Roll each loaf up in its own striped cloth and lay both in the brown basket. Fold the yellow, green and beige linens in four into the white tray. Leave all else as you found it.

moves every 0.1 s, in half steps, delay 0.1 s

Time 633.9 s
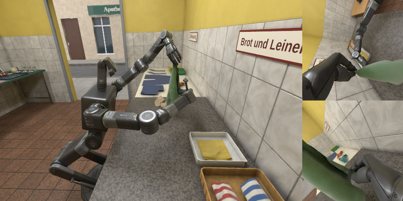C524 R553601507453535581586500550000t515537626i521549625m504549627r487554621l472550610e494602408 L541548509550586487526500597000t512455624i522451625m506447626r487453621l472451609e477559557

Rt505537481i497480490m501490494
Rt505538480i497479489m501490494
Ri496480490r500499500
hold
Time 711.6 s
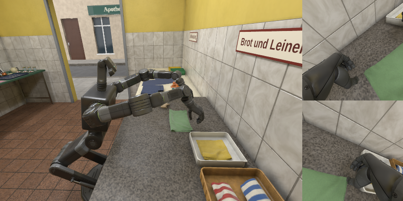C524 R567627457497599517596508473028t515525624i521568625m504568625r487569622l472571609e484573403 L568626531491598485403495522029t515475624i521432625m504431625r488431622l473430609e479584584

R487482507496510496500 L484480514
R489488505 L487486509498500496500
R494492501500502498500
hold
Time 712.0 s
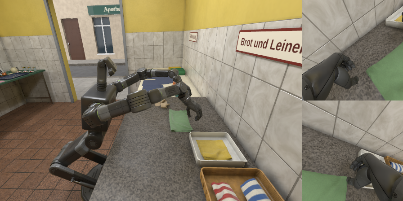C524 R565624459500599515594505467028t515525624i521568625m504568625r487569622l472571609e483570404 L565623534496599483402500522029t515475624i521432625m504431625r488431622l473430609e476583588

hold
hold
R493498505498508502500t500494500i500506500m500506500r500506500l500505500 L491490509500500498500t500506500i500493500m500494500r500493500l500493500
R489498513496516502500t500490500i500510500m500510500r500510500l500510500 L485480523500502496500t500508500i500491500m500491500r500491500l500491500
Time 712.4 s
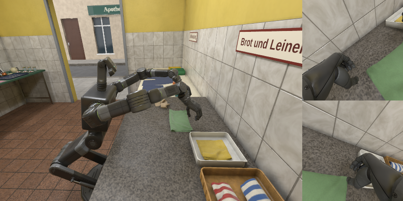C524 R564624459500599515593505465030t515524624i521569625m504569625r487570622l472572609e484570405 L565623535497599483402500522031t515476624i521430625m504430625r488430622l473428609e475583589

R485498523494522501500 L478472536498502496500
R483500528492528501500 L471470541498502496500
R483500530492532503500 L467470543499504494500m500499500
R483502528492532503500 L465470542497504494500e464496538
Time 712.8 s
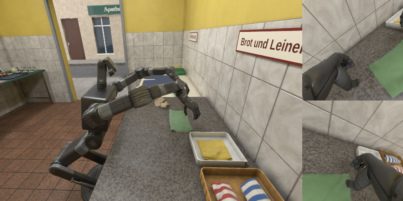C524 R561624464501600509585504447047t515516624i521578625m504578625r487578622l472581609e485567414 L560617543500598483403504524045t515483624i521423625m504422625r488423622l473421609e469583596

R483504526492530503500 L463472540497504494500
R483504526494530503500 L459474540499504494500
R483506526494532503500 L457478540499504494500
R483506526492532503500 L458482538499502494500
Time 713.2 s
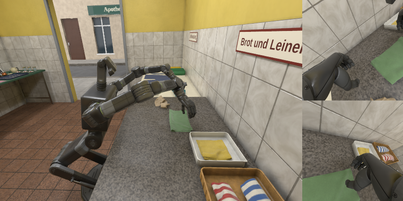C524 R558626470500600504570503429047t515516624i521578625m504578625r487578622l472581609e487567427 L552612552505598481404510527046t515483624i521423625m504422625r488422622l473421609e459583605

R485506527494530501500 L454488537499502494500
R485508527496530502500 L450490535499504494500
R485508525498532500500 L448494533499504494500
R485512527500532500500e512534554 L448498531496504496500
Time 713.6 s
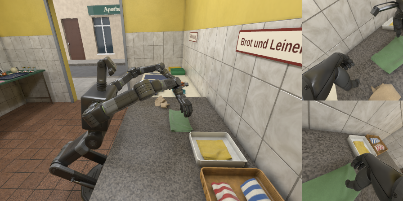C524 R555628476500600500552500414047t515516624i521578625m504578625r487578622l472581609e488570439 L542610560509597480405515528046t515483624i521423625m504422625r488422622l473421609e448587613

R485514525500532500500e513544544 L446500530496504496500
R485516525500532500500e513546548 L447500528498504496500
R485516525500532500500e509548549 L445502524498504496500e445518524
R485520525500532500500e508552553 L443506524498504496500
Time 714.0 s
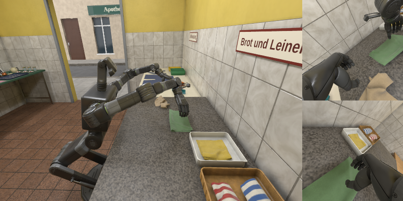C524 R552632482499600500530500405047t515516624i521578625m504578625r487578622l472581609e491579448 L531612566512597477407519531046t515483624i521423625m504422625r488422622l473421609e437592620

R487520525500532500500e500550558 L441504520498504496500
R485526525500532500500e497556560 L444512518498504496500
R487522523500530500500e487546561 L448510516498504496500
R488522519500526500500e483536565 L452510513
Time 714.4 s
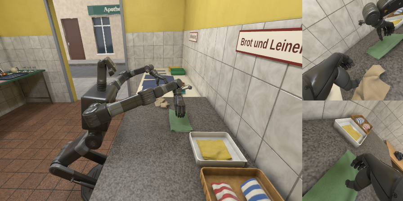C524 R550637488499600500506500400047t515516624i521578625m504578625r487578622l472581609e490589460 L520613571515596476408523533046t515483624i521423625m504422625r488422622l473421609e424598623

R491516513500520500500e479528560 L463508508500502498500
R493508507500514500500 L473506505
R496502502 L486502500
R496500500
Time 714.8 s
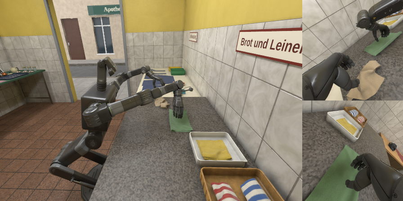C524 R549639490499600500495500400047t515516624i521578625m504578625r487578622l472581609e486594470 L514615572516596476409524534046t515483624i521423625m504422625r488422622l473421609e418601624

R498498496500500498500
hold
hold
hold
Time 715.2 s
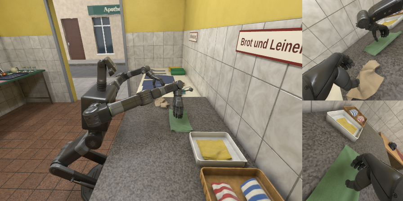C524 R549639490500600500495500400047t515516624i521578625m504578625r487578622l472581609e487594469 L514615572516596476409523534046t515483624i521423625m504422625r488422622l473421609e418601624

hold
R494498495
R493498493 L498496498
hold
hold
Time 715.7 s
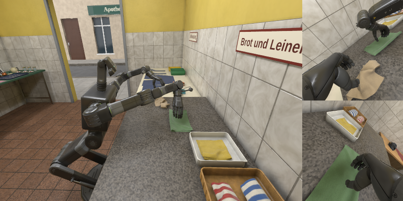C524 R549639490500600500495500400047t515516624i521578625m504578625r487578622l472581609e488592467 L514615572516596476409523534046t515483624i521423625m504422625r488422622l473421609e418601624

hold
R496510500
R498522500
R498528500
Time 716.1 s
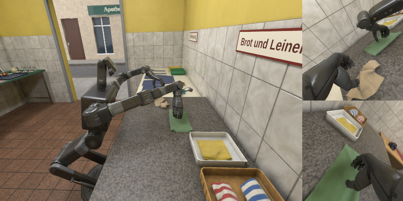C524 R549642490500600500495500400047t515516624i521578625m504578625r487578622l472581609e488594468 L514615572516596476409524534046t515483624i521423625m504422625r488422622l473421609e418601624

R496526498e504522500
R496516498e502518500
Re500510504
hold
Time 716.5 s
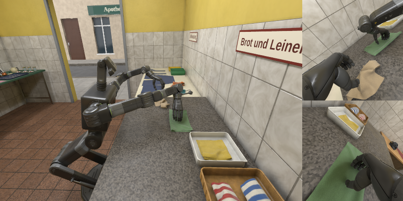C524 R549646490500600500495500400047t515516624i521578625m504578625r487578622l472581609e488597467 L514615572516596476409523534046t515483624i521423625m504422625r488422622l473421609e418601624

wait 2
R496500498
R496504498
R496504498
R496504496
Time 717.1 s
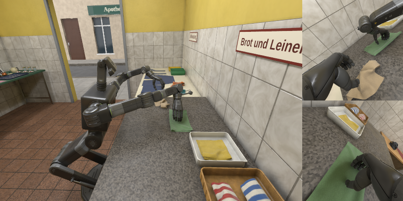C524 R549646491500600500495500400047t515516624i521578625m504578625r487578622l472581609e488597467 L514615572516596476409523534046t515483624i521423625m504422625r488422622l473421609e418601624

R496504496
R496504498
R496504498
Rm500501500
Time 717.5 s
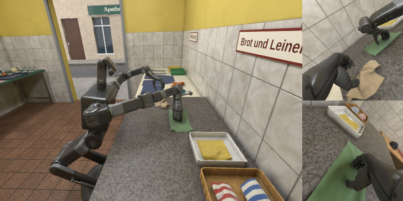C524 R549647490500600500495500400047t515515624i521578625m504578625r487578622l472581609e488598467 L514615572516596476409524534046t515483624i521423625m504422625r488422622l473421609e418601624

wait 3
Rt500503500i500498500m500498500r500496499l500497500
Rt500505500i500495500m500496500r500494499l500495500
hold
Rt500505500i500495500m500496500r500495500l500495500
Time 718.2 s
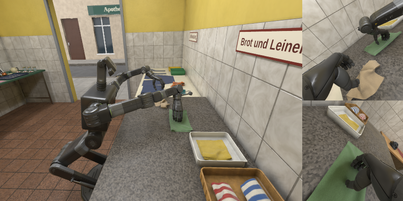C524 R549647490500600500495500400043t515517624i521575625m504575625r487574621l472577609e488598467 L514615572516596476409523534046t515483624i521423625m504422625r488422622l473421609e418601624

Rt500504500i500495500m500496500r500496500l500495500
Rt500504500i500495500m500496500r500496500l501495500
Rt500505500i500495500m500496500r500496500l501495500
Rt500505500i500495500m500496500r500496500l500495500
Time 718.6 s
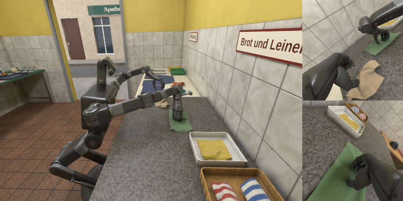C524 R549647490500600500495500400036t515520624i521570625m504571625r487569621l472571609e488598467 L514615572516596476409523534046t515483624i521423625m504422625r488422622l473421609e418601624

Rt500505500i500495500m500496500r500496500l500495500
Rt500505500i500495500m500496501r500496500l500495500
Rt500506500i500495500m500496501r500496500l500495500
Rt500506500i500494500m500495500r500496500l500495500
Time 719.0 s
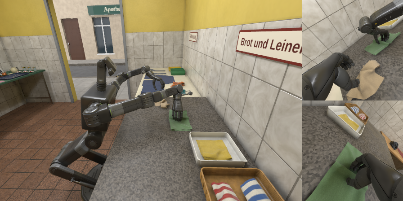C524 R549647490500600500495500400027t515524625i521565626m504566625r487564621l472565609e488598467 L514615572516596476409524534046t515483624i521423625m504422625r488422622l473421609e418601624

Rt500506500i500494500m500495500r500496500l500495500
Rt500506500i500494500m500495500r500496500l500495500
R496502500t500506500i500494500m500495500r500496500l500495500
Rt500507500i500494500m500495500r500496500l500494500
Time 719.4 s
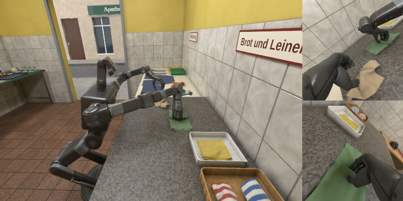C524 R549647490500600500495500400014t515529625i521559626m504559625r487559621l472559609e488598467 L514615572516596476409524534046t515483624i521423625m504422625r488422622l473421609e418601624

R496504498t500507500i500493500m500495500r500496500l500494500
Rt500508499i500492499m500495500r500495500l500494500
Rt500505499i500491498m500494500r500495500l501495500
Rm500494500r500495500
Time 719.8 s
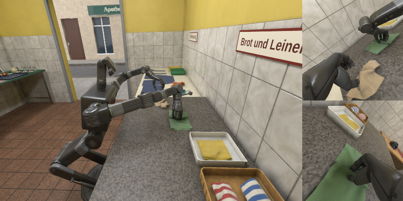C524 R549647490500600500495500400005t515533626i521553626m504554626r487554621l472551610e489598467 L514615572516596476409524534046t515483624i521423625m504422625r488422622l473421609e418601624

R496504498m500494499r500495500
Rt501512497i499494498m500498498r500496500
Rt503526491i499487495m500495496
Rt505537483i498481491m501492495
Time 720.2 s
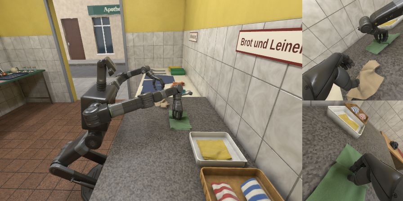C524 R549647490500600500495500400001t514533625i521550626m504550625r487548622l473549609e489597466 L514615572516596476409523534046t515483624i521423625m504422625r488422622l473421609e418601624

Rt505539481i497480490m501491495
hold
Rm500490495
hold
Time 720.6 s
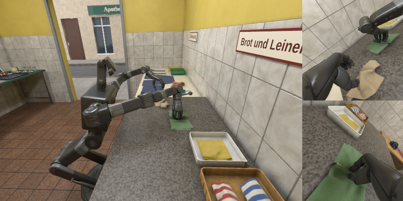C524 R549647490500600500495500400000t515536625i522549625m504551625r487547622l473549609e489597466 L514615572516596476409524534046t515483624i521423625m504422625r488422622l473421609e418601624

hold
hold
R496502498
hold
R496504498
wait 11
R496498498
R496492496504500500500
